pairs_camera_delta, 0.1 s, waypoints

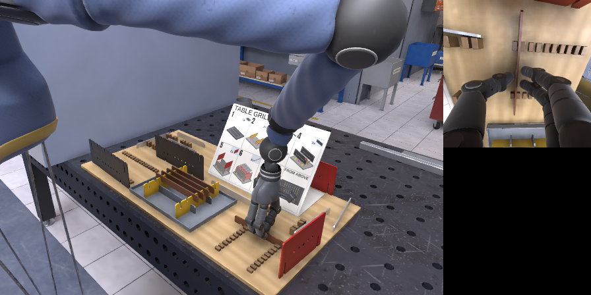R 127 246 1049, -6 92 40, -68 26 -69, 12, tips 0 -18 176, 15 16 178, -15 16 178. Base. Camera 725, 2 -90 -44

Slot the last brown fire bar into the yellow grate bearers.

rotation rx=+0.1 ry=+0.1 rz=-0.3 grip=-9 thumb thumb_x=+0 thumb_y=+4 thumb_z=+0 index index_x=+0 index_y=-4 index_z=+0 middle middle_x=+0 middle_y=-5 middle_z=+0 | base forward=+0 left=+0 turn_left=+0.0
